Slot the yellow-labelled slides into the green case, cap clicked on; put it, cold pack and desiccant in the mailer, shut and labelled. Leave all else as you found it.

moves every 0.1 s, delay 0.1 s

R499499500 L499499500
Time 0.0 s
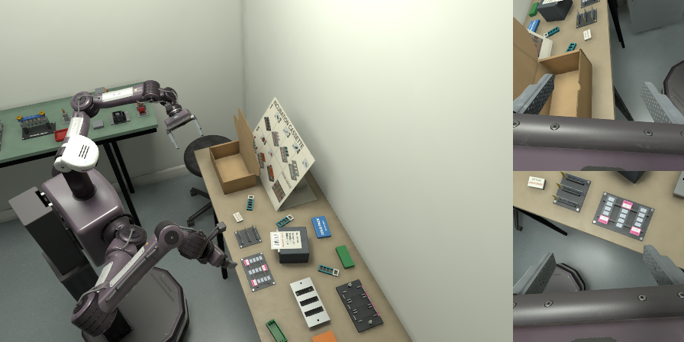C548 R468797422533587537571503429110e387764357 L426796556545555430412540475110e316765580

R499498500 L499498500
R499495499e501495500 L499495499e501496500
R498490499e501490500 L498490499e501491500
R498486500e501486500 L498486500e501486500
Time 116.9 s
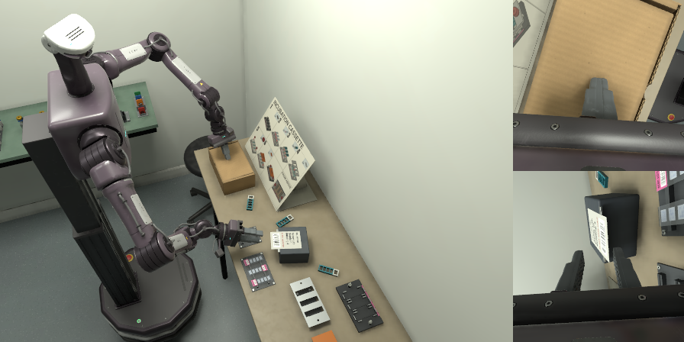C548 R501819452595530503470595499036e424748395 L465823557522592468418500442000e396714609

hold
R499500501
R499500502
hold
R499499501
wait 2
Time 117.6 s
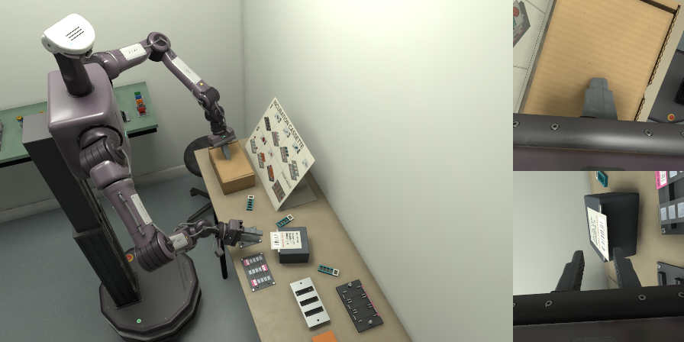C548 R501819453595530504470595499036e424748395 L465823557522592468418500442000e396714609

R507505500 L498492499
R516510500500500501489 L498479500500499500500e497487504
R520509500 L500466503498496497500e490481510
R520507500500500500481 L498463505497493495500e480484515
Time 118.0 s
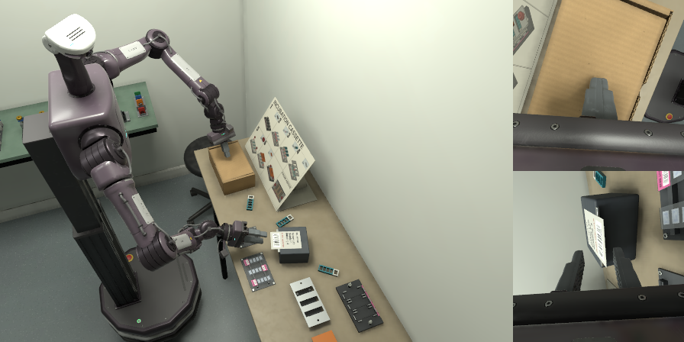C548 R506822453595531503469595499036e425749396 L465817557523592469419500441000e395711610

R517505501500500500500 L496472509495489493500
R513504502500500500476 L495484511494486492500
R508502501 L496491512494485491500
L498491512494485491500
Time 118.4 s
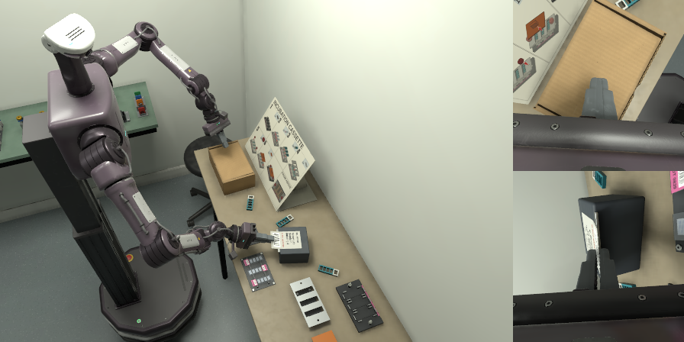C548 R513824453595531503469595499002e427750399 L464806560538586467431504428000e384708617

L498491512494485491500
R501503500 L498491512494484491500
L497491512493484491500
L497491512494485491500
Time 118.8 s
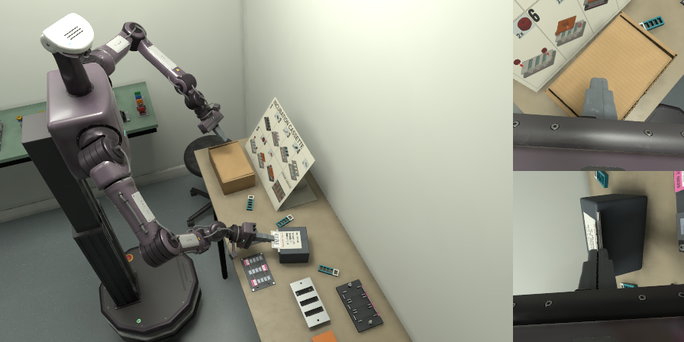C548 R513824453595530504470596499000e427750400 L463802566557577471451504413000e370710622

L497491511495486491500
L497492510495487492500
L498494509496490494500
L499495506497493496500
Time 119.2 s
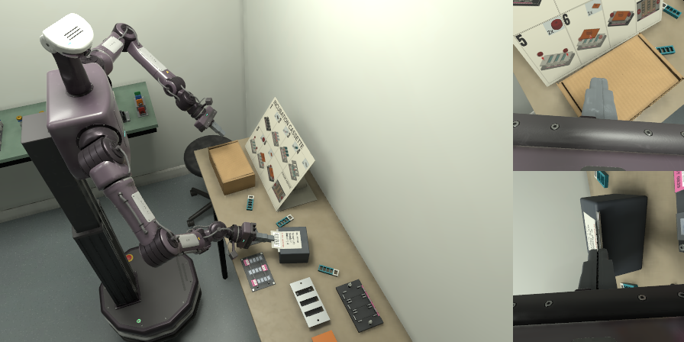C548 R513824453595530503470596499000e427750400 L461799571571567479470501405000e360713624

hold
hold
L500500499500500500500
hold
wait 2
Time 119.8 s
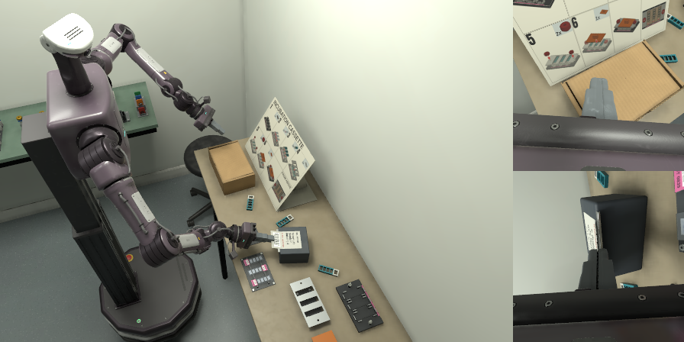C548 R513824453595530503470596499000e427750400 L461798572574565481474500403000e357713625

L501500499
hold
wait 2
R493499500
R485495499
